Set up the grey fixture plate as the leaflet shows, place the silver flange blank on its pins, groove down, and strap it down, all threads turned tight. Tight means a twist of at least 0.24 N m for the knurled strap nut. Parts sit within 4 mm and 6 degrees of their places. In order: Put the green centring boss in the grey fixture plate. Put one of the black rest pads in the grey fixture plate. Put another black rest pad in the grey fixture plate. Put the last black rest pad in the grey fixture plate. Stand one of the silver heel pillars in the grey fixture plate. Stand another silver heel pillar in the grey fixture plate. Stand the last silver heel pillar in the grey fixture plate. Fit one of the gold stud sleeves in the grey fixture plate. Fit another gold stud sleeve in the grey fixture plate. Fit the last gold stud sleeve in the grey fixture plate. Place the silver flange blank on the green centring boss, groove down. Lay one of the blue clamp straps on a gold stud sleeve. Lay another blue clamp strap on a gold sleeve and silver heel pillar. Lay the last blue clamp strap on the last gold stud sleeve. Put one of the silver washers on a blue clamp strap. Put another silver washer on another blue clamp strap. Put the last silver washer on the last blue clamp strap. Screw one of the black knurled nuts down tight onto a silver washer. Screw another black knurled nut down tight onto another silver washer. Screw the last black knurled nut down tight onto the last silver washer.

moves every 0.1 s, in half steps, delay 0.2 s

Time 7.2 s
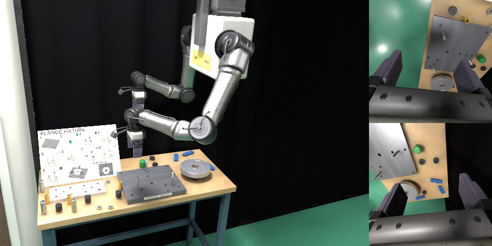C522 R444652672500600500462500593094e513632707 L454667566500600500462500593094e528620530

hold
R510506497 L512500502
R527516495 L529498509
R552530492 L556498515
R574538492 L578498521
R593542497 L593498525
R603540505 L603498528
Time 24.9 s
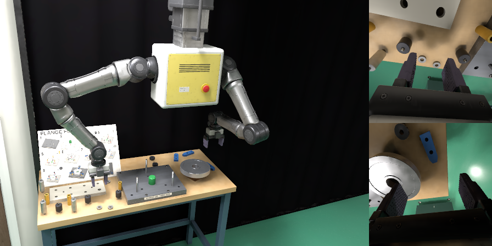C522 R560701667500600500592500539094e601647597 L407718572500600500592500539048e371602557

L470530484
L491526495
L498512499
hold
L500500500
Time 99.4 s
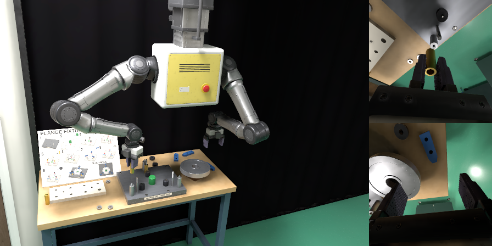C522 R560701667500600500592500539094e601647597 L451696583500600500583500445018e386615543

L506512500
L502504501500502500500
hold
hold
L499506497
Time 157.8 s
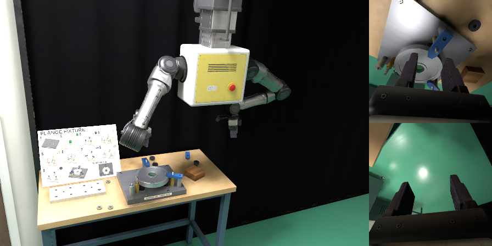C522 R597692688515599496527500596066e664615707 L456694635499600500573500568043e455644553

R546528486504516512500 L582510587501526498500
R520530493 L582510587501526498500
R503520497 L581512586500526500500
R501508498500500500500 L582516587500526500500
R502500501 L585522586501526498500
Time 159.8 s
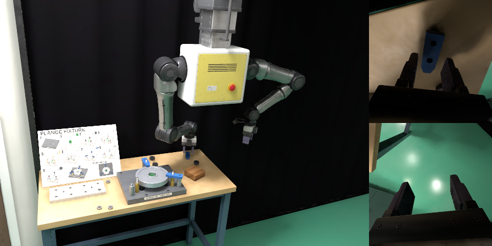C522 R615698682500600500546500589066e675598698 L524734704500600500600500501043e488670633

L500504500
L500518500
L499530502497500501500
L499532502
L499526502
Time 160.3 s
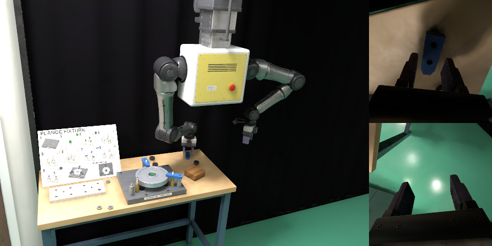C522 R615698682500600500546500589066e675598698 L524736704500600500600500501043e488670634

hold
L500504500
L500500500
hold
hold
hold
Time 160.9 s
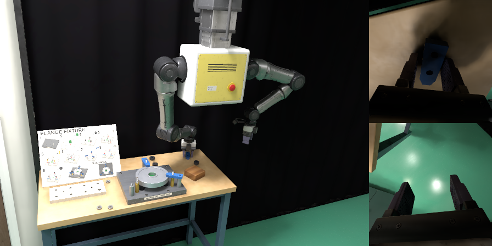C522 R615698682500600500546500589066e675598698 L524742705500600499600500501043e490669636

L500500500500500500460
L500500500500500500460
L500500500500500500460
hold
L500500500500500500460
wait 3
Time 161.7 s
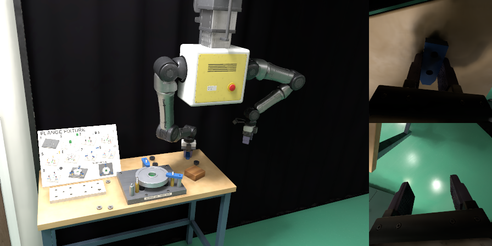C522 R615698682500600500546500589066e675598698 L524742705500600499600500501029e490669636

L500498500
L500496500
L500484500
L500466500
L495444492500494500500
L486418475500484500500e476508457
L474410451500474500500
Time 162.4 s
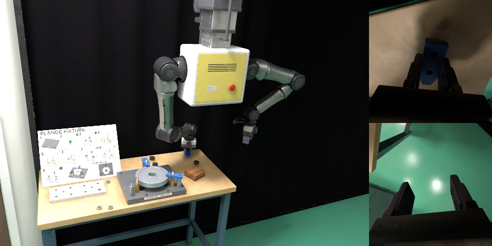C522 R615698682500600500546500589066e675598698 L524737704500600500600500501029e489669635

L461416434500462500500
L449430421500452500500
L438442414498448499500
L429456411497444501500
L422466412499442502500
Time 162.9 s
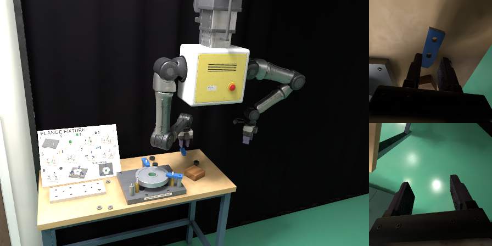C522 R615698682500600500546500589066e675598698 L514715689501600500594499533028e484672616

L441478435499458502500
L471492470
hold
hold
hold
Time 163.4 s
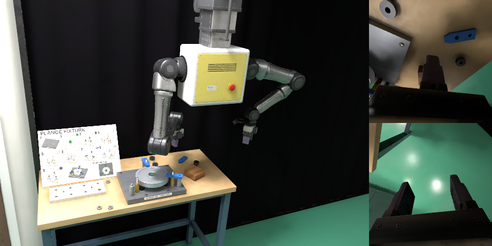C522 R615698682500600500546500589066e675598698 L501708673500600500578500563000e481670594

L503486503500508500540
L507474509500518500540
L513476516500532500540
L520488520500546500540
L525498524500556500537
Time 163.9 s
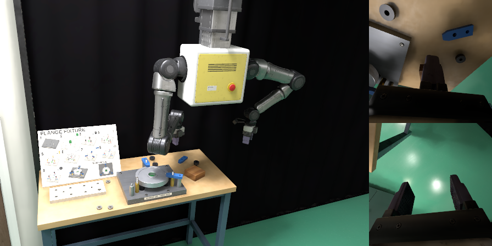C522 R615698682500600500546500589066e675598698 L502705675500600500583500555002e480670596

L525504529500560500500
L525510529500562500500
L525518529500564500500
L526532527500562500500
L526544527501562498500
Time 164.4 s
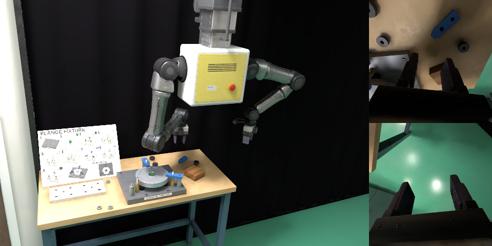C522 R615698682500600500546500589066e675598698 L509706682499600500600501504043e473671608

L524564526499556497500
L519580522500546500500
L514586514500532500500
L508582507501518498500
L503564503
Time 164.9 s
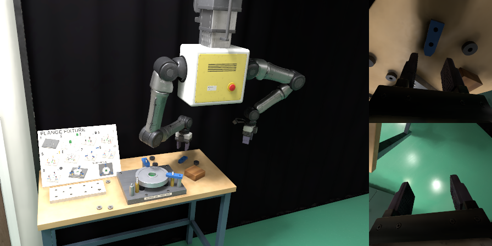C522 R615698682500600500546500589066e675598698 L515722688499600500589501455043e469670620

L502542501
L501522498500500500500
hold
hold
hold
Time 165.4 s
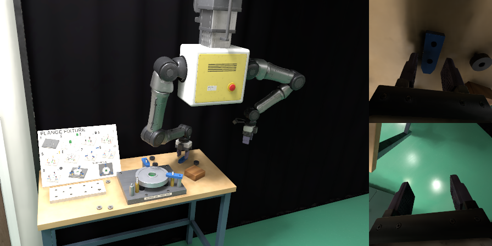C522 R615698682500600500546500589066e675598698 L515735689500600500587500451043e471670623

L501516503
L501530503
L501532503
L499524502502500501500
L500514500
hold
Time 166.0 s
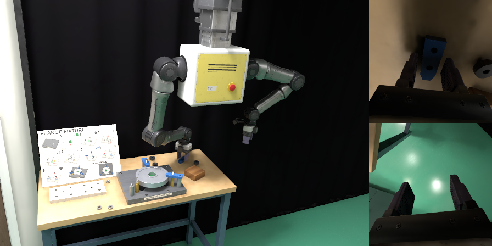C522 R615698682500600500546500589066e675598698 L516740689500600500587500451043e472670624

L500500500
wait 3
L500500500500500500460
L500500500500500500460
L500500500500500500460
hold
L500500500500500500464
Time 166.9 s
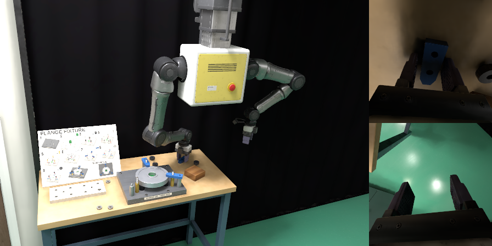C522 R615698682500600500546500589066e675598698 L516741689500600500587500451043e473670624

hold
L500498500
L500496500
L500484500
L500468500500498500500
L495446492500492500500
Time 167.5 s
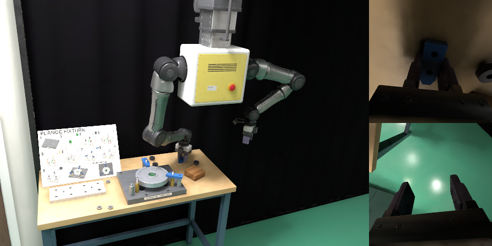C522 R615698682500600500546500589066e675598698 L516741689500600500587500451029e473670624

L488420481500484500500
L476408463500472500500e471498453
L462412447500456500500
L448424435498444499500
L435438428498436499500
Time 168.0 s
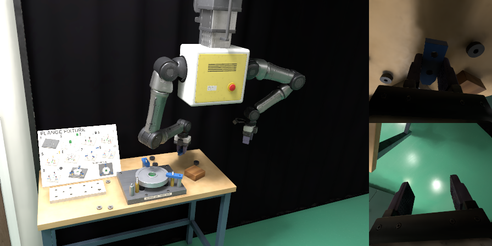C522 R615698682500600500546500589066e675598698 L512722684500600501594501465029e468670617

L425450427499432502500
L421462427499430502500
L420470429500432500500
L419476431500432500500
L418480430497432501500
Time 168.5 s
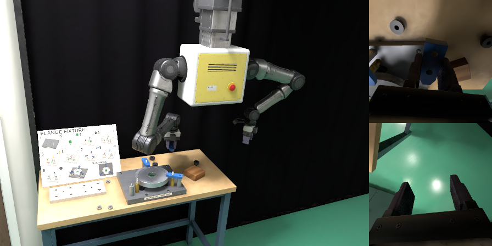C522 R615698682500600500546500589066e675598698 L494708665500600501597500525029e463667592

L418484430497430501500
L422486430500432500500
L425488427500432500500
L430490426499432502500
L435492424499432502500
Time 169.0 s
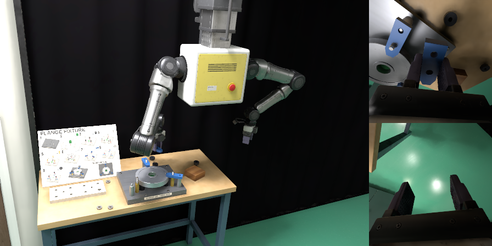C522 R615698682500600500546500589066e675598698 L472703646501600500563500578029e463657567

L443496418499432502500
L449496414500432500500
L459498412500432500500e563452443
L467498406499432502500
L480500400499432502500
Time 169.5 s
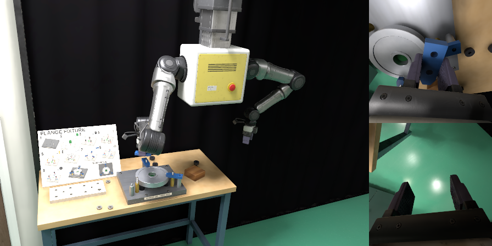C522 R615698682500600500546500589066e675598698 L456701624501600500504500600029e475644548

L493502395500432500500
L506504389498434499500
L516506386498436499500e629456498
L524510393499442502500e649478531
L530514411499454502500e636494552
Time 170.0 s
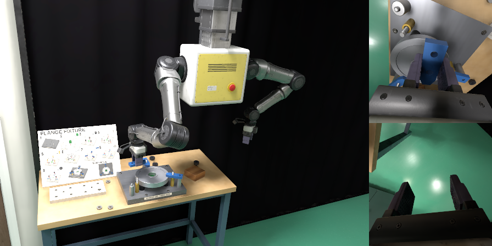C522 R615698682500600500546500589066e675598698 L453702596501600500444501583029e498630536

L526518437500468500500e591504548
L515522465500482500500
L507520488
L501510498
hold
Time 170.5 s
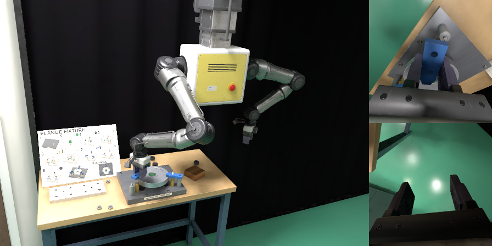C522 R615698682500600500546500589066e675599698 L459707578500600500421500561029e526628545

L500498500
hold
L493500506
L480502520
L474506524498500499500
L478512517
